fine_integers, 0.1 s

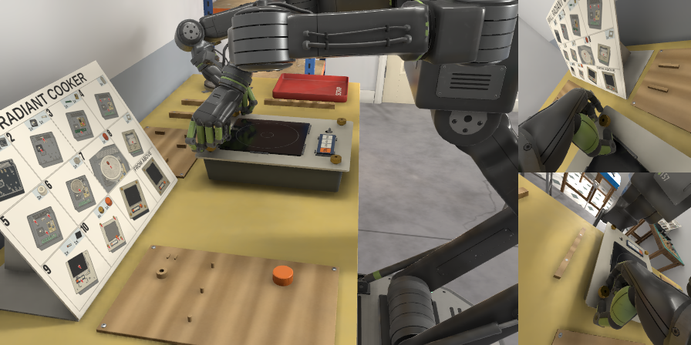R 500 -105 69, -1 1 -100, -98 20 1, 20, tips 17 22 107, 17 72 108, 6 44 74, -10 40 66, -21 39 60. L 503 103 69, 0 0 -100, -51 -86 0, 21, tips 17 -22 106, 17 -72 108, 6 -44 74, -10 -41 66, -22 -39 60. Base. Camera 230 984 506, 16 -87 -47, -98 -18 0
50022,-10511,6865,-19896,24299,257,2046,1661,2231,10658,1666,7187,10781,596,4368,7375,-981,4008,6606,-2148,3890,5980,50300,10285,6864,-30255,8363,-2,2098,1652,-2184,10634,1662,-7190,10772,635,-4375,7390,-986,-4072,6571,-2154,-3880,5979,0,0,0

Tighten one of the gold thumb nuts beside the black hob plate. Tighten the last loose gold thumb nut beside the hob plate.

50054,-10555,6821,-19948,24304,53,2065,1668,2161,10665,1673,7180,10785,572,4380,7368,-984,4012,6604,-2127,3885,5986,50242,10271,6838,-30261,8372,-62,2051,1671,-2124,10695,1650,-7175,10765,637,-4356,7351,-987,-4074,6489,-2132,-3873,5981,-7,0,0
